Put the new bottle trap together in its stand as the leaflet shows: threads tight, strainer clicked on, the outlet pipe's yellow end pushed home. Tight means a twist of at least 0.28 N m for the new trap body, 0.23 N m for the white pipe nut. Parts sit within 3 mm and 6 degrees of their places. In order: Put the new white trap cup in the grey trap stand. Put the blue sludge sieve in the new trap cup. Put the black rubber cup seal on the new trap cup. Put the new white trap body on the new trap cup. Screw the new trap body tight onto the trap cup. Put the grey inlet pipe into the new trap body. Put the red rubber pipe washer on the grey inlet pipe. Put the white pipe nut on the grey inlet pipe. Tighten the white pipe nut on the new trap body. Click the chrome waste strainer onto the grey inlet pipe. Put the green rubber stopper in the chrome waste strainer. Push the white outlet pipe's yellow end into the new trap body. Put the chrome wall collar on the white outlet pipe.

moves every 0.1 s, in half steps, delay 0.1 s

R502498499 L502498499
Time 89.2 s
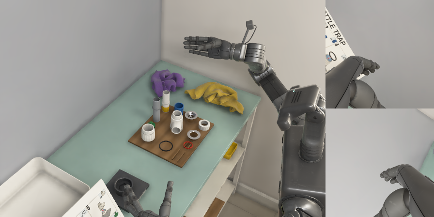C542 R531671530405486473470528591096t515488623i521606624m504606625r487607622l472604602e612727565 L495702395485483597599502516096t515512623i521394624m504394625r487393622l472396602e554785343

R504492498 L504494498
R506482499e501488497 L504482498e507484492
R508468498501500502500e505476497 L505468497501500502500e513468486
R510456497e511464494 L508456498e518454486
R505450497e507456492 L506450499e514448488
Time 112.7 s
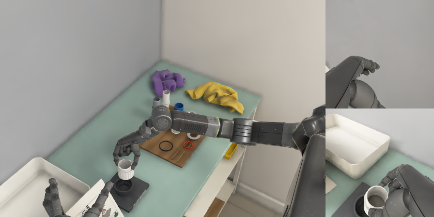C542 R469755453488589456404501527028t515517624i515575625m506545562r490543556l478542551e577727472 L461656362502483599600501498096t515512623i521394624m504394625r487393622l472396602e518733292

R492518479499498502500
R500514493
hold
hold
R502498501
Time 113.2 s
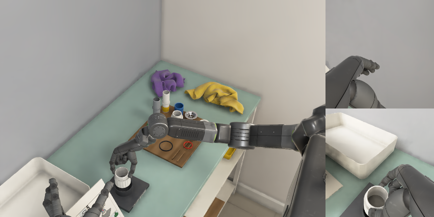C542 R469758451488589455404500526028t515517624i515575625m506545562r490543556l478542551e576728470 L461656362502483599600501498096t515512623i521394624m504394625r487393622l472396602e518733292

hold
hold
hold
hold
R502496504
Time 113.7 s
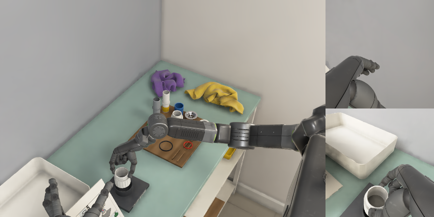C542 R468758451488589455404500526028t515517624i515575625m506545562r490543556l478542551e576728470 L461656362502483599600501498096t515512623i521394624m504394625r487393622l472396602e518733292

hold
hold
R503498502
hold
R504498500
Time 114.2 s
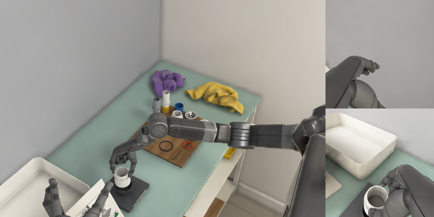C542 R468758452488589455404500526028t515517624i515575625m506545562r490543556l478542551e576728470 L461656362502483599600501498096t515512623i521394624m504394625r487393622l472396602e518733292

hold
R505500499
R505506499
R507512500499498502500
R504514500
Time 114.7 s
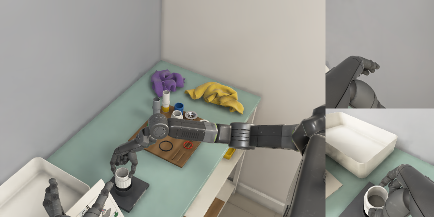C542 R469759451488588455403500526028t515517624i515575625m506545562r490543556l478542551e577729470 L461656362502483599600501498096t515512623i521394624m504394625r487393622l472396602e518733292

R503516502
R502516501
R503516499
R503514499
R503510499
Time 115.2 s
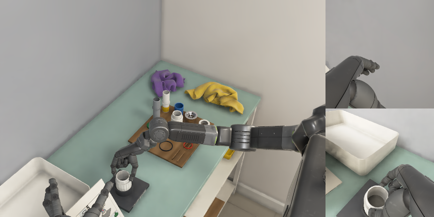C542 R469764451488588455403500525028t515517624i515575625m506545562r490543556l478542551e577730469 L461656362502483599600501498096t515512623i521394624m504394625r487393622l472396602e518733292

R502504501
R502500501
hold
hold
R504498500500506500500
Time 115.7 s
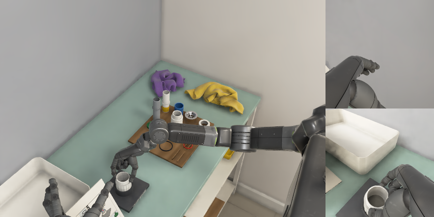C542 R469765451488588455403500526028t515517624i515575625m506545562r490543556l478542551e577730469 L461656362502483599600501498096t515512623i521394624m504394625r487393622l472396602e518733292

R504500500500514500500
R504502500500520500500
R504504500500522500500
R504504500500522500500
R503502499500524500500
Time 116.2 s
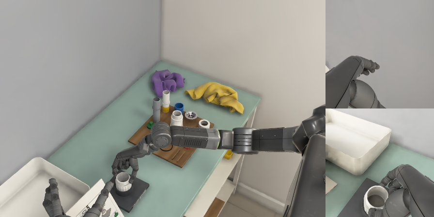C542 R469766451481588457409500541028t515517624i515575625m506545562r490543556l478542551e579733468 L461656362502483599600501498096t515512623i521394624m504394625r487393622l472396602e518733292

R504500498500524500500
R505502499500522500500
R504502500500522500500
R504504500500522500500
R504506500501520498500
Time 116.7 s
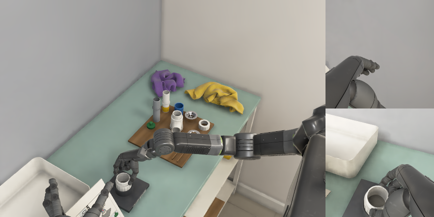C542 R469766451472588461418500558028t512517624i516575625m506545562r490543556l478542551e581737464 L461656362502483599600502498096t515512623i521394624m504394625r487393622l472396602e518733292

R501498503500494500500
Rt507521496
hold
hold
hold
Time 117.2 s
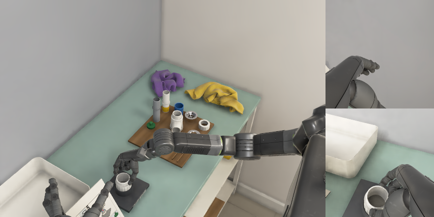C542 R469766451474588461416500555028t513517624i515575625m506545562r490543556l478542551e581736465 L461656362502483599600501498096t515512623i521394624m504394625r487393622l472396602e518733292

R502500501502498501500
R502502501502496501500
R502504501500494500500
R502504501500494500500
hold
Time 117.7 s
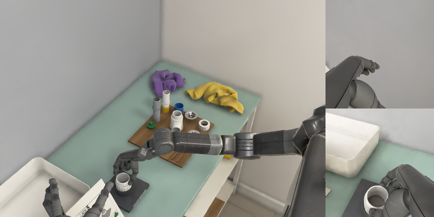C542 R469766451475588460414500552028t514517624i515575625m506545562r490543556l478542551e580736465 L461656362502483599600501498096t515512623i521394624m504394625r487393622l472396602e518733292

R502502501
hold
hold
R502498501
hold
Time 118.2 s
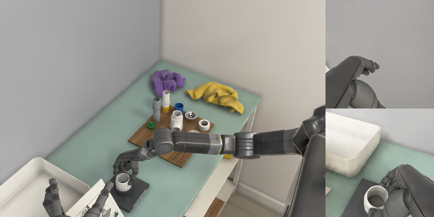C542 R469766451476588460414499551028t514517624i515575625m506545562r490543556l478542551e580736466 L461656362502483599600501498096t515512623i521394624m504394625r487393622l472396602e518733292

hold
hold
Rt505521496
hold
hold
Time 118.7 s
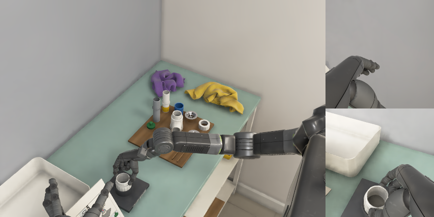C542 R469766451476588460414499551028t515517624i515575625m506545562r490543556l478542551e580736466 L461656362502483599600501498096t515512623i521394624m504394625r487393622l472396602e518733292

hold
R502500501t503515497i501485497
R503502499t501504500i500496500
Rt500499500i500501500
Rt500499500i500502500
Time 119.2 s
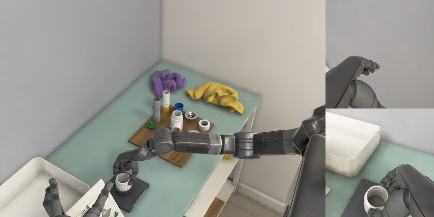C542 R469766451475588460414499551030t515515624i515576626m506545562r490543556l478542551e580736466 L461656362502483599600501498096t515512623i521394624m504394625r487393622l472396602e518733292

Rt500499500i500502500
Rt500498500i500502500
Rt500494500i500507500m500499502r500499502l500499501
Rt500491500i500510500m500498507r500498504l500498504
R502498501t500493500m500498507r500499503l501497504
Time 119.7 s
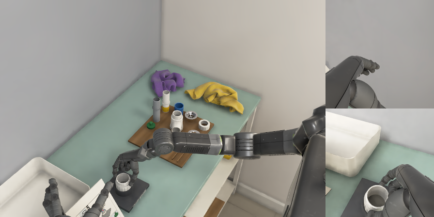C542 R469767451476588460414500551040t515509624i515584626m506544565r490542558l478541552e580736465 L461656362502483599600501498096t515512623i521394624m504394625r487393622l472396602e518733292

Rt500498500i500502500m500499507r500499506l501499505
R503492502t500506500i500496500m500500506r500499507l501500505
R503484502
R508474510499502502500i500496500l500500502
R514464523499504502500
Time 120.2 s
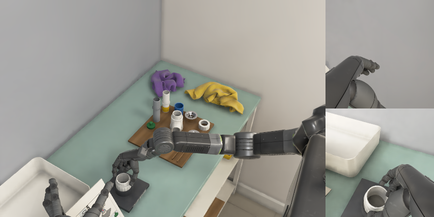C542 R470764452475588460414499552036t515512624i515583626m506543574r490540566l479539559e581735466 L461656362502483599600501498096t515512623i521394624m504394625r487393622l472396602e518733292

R526462542499508502500t501508500i501492500m500500499r500500498l500500499
R537458562499512502500t500501500i500498500m500501500r499500500l501500500
R548462578497516501500t501508499i501491499m500500499r500500499l500500499
R554464589497518501500t500497500i499503500m500500501r500500501l500500501
R556472593497518501500
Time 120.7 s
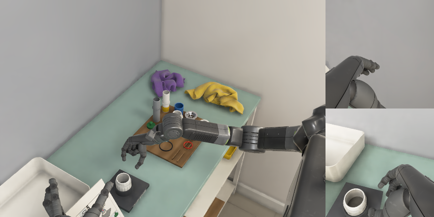C542 R479755467470587462421499561026t515518624i516575625m506543574r490540565l479539559e589734474 L461656362502483599600502498096t515512623i521394624m504394625r487393622l472396602e518733292

R557478598499520502500i499505500
R557484598499520502500
R558490596497520501500e558486535
R560494597496518502500
R559498599499518502500
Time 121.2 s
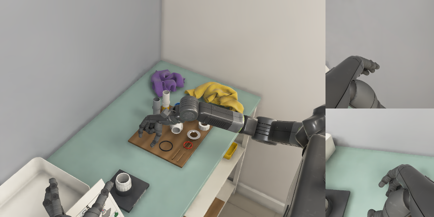C542 R493752492462586466432499574033t515514624i515580625m506543575r490540566l479539560e604732483 L461656362502483599600501498096t515512623i521394624m504394625r487393622l472396602e519733292

R559498599499520502500
R557498598499520502500
R560498597499520502500
R558498596499520502500
R559498599499520502500
